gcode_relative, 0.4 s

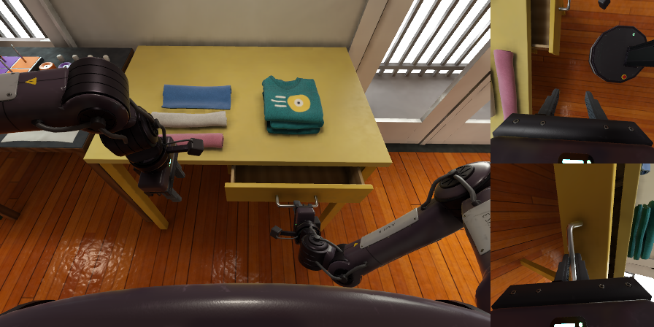R 436 -169 698, 82 -1 -57, 57 0 82, 11. L 388 158 932, 7 -11 -99, -100 1 -7, 50. Base. Head 0 56. Camera 128 0 1416, 55 0 -83, 0 -100 0

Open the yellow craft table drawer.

T1 G91 G1 X-50.5 Y0.6 Z0.1 A0.0 B0.0 C0.0 S0.5
